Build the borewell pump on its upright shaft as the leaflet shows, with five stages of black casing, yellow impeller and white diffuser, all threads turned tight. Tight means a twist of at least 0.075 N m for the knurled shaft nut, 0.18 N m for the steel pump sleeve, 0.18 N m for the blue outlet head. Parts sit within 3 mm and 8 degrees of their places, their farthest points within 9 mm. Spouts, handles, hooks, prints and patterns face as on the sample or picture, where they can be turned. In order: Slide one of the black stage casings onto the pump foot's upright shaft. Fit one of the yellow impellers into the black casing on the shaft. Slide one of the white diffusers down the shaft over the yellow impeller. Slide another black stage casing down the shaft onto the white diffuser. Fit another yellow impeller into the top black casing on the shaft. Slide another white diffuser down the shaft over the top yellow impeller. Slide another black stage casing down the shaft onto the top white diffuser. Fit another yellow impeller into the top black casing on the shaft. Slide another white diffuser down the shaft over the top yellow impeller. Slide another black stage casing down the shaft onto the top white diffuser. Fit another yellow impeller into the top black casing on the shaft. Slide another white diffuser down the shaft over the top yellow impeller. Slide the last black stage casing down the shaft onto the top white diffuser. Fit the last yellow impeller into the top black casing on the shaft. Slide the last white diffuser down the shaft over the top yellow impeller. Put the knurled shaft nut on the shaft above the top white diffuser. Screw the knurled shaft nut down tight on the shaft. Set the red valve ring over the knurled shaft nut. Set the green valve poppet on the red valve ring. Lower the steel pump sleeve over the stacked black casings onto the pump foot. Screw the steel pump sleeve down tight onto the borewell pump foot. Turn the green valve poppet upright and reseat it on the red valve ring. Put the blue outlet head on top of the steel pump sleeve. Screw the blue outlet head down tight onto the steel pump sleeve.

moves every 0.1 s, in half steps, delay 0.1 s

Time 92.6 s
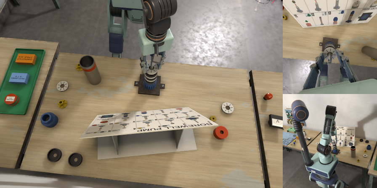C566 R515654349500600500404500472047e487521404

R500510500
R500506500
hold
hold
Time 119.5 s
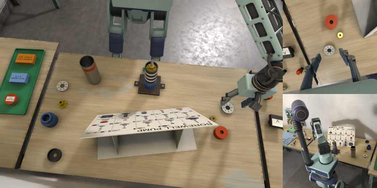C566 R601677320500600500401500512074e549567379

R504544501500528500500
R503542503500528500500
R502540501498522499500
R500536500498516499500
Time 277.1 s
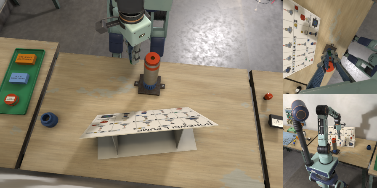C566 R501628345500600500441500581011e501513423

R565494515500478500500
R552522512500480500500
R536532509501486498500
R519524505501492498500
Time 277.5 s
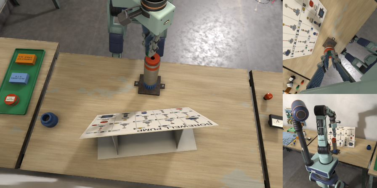C566 R513627349500600500429500571011e503513423

hold
hold
hold
hold
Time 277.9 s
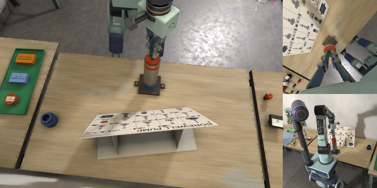C566 R515629349500600500428500569011e503513423

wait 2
R500502500
R498506499
R498510499
R498510499
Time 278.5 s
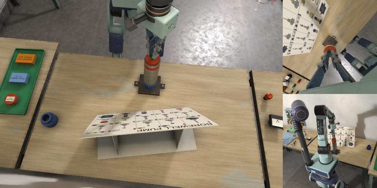C566 R514630349500600500428500569011e503513422

R500512500
R500512500
hold
R500502500
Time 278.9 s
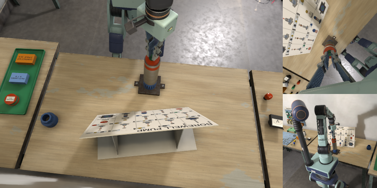C566 R514633349500600500428500569011e504514421

hold
hold
R500500500500500500516
hold
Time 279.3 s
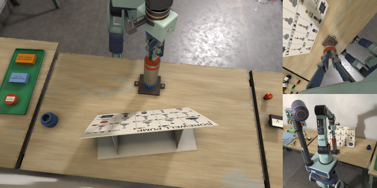C566 R514633349500600500428500569011e504514421

R500498500
hold
hold
hold
R494478498500492500500
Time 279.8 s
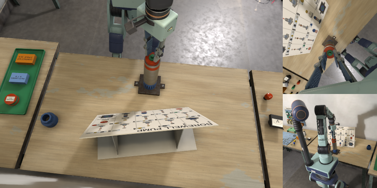C566 R514632349500600500428500569027e504513421

R484458494500482500540
R459460484500472500540
R434482474500468500540
R416512467500466500540
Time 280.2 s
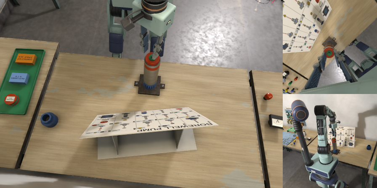C566 R508625346500600500418500557043e501513423

R406532463500464500535
R406542463500466500500
R404544462499466502500
R404546462499464502500
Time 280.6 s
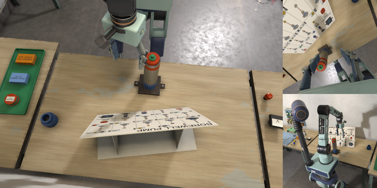C566 R488632339501600500406501534085e496517411

R404546462499464502500
R407544462499466502500
R406544463499464502500
R406544463499464502500
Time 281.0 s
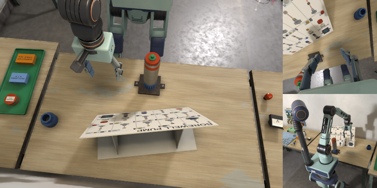C566 R468642330500600501400500508084e487524398

R406544463499466502500
R407544465499466502500
R407546462499464502500
R407544462497464500500
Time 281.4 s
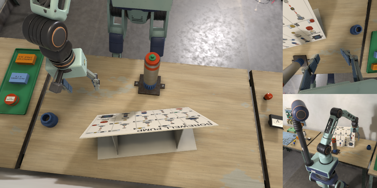C566 R447652322500600501402500482084e474535388

R406544463497464500500
R407544465499466502500
R407546462499466502500
R407544462499464502500
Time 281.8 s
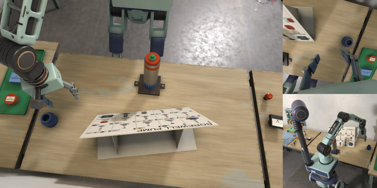C566 R427662314500600501410501456084e460551381

R410542464497466500500
R428534471497472500500
R445526478499478502500
R475512487499488502500
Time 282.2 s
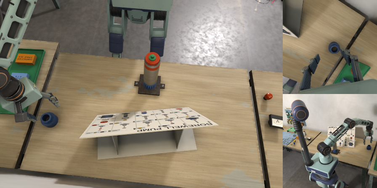C566 R409670307501600501423501437084e450569377

hold
R498500499
hold
R500500500
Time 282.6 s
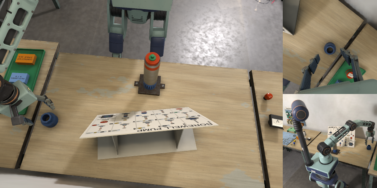C566 R407671306500600500425500434084e450571376

hold
hold
R501500498
hold
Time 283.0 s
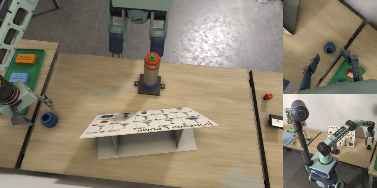C566 R407671306500600500425500434084e450570376

hold
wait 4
R501508498500484500489
R501518498500468500500
R501524498500464500500
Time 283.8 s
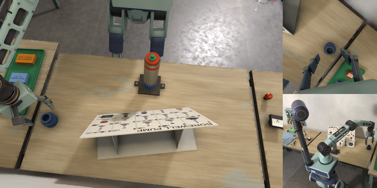C566 R407672306500600500430500428081e449572376

R501524498500464500500
R501528498500476500500
R501534498500488500500
R501540498500494500500
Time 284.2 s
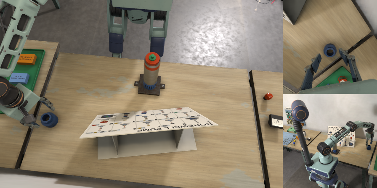C566 R408678306500600500447501415073e448576376

R498540499500494500500
R500540500500494500500
R500536500499494502500
R500520500
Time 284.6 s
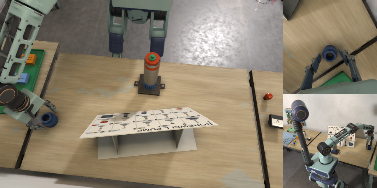C566 R408687305500600501451501413073e447581374

R500506500
hold
R500500500500500500482
hold
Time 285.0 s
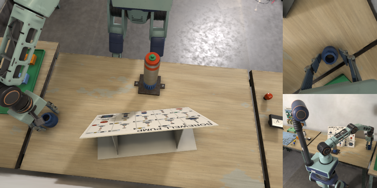C566 R408689305500600500452500412073e447581374

hold
hold
hold
hold
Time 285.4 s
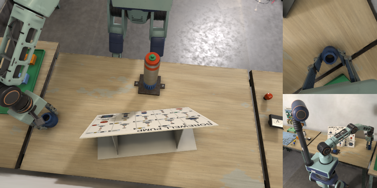C566 R408689305500600500452500412059e447581374

R500500500500500500495
hold
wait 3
R506478502500494500500
R518454507500486500500
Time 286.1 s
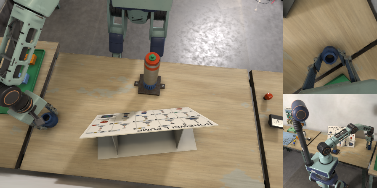C566 R408688306500600500453500412059e448580375

R541432516500478500500
R565428528501474498500
R581432534501472498500
R587438536501472498500
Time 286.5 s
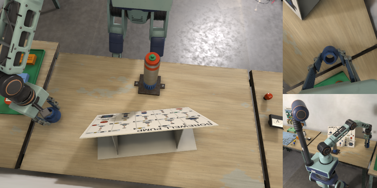C566 R418675310500600500468500405059e453559380

R589444537501472498500
R589446537501472498500
R592444537501472498500
R592444537501472498500
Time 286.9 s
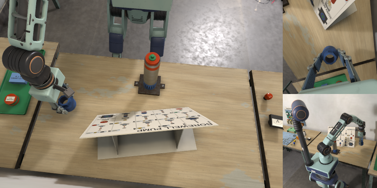C566 R438663318500600500489499401059e462541389

R589444537501472498500
R587446536501472498500
R588444534501472498500
R588446534501472498500
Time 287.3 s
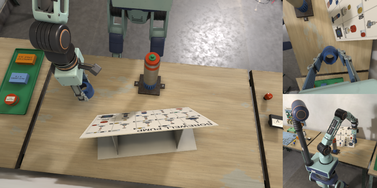C566 R457651326500600499510499401059e471529398

R593444535501472498500
R590446536503472500500
R587446536503472500500
R589444537501472498500
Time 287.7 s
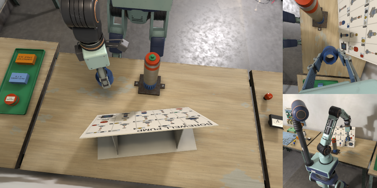C566 R477640334499600500532500405059e481520409

R592444537501472498500
R590446536501472498500
R591444534501472498500
R588448534501472498500
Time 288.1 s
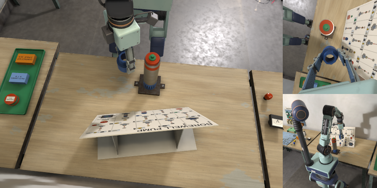C566 R496628342499600500551500414059e490514420

R586462535501472498500
R580482532501472498500
R556510523501476498500
R529528511501482498500
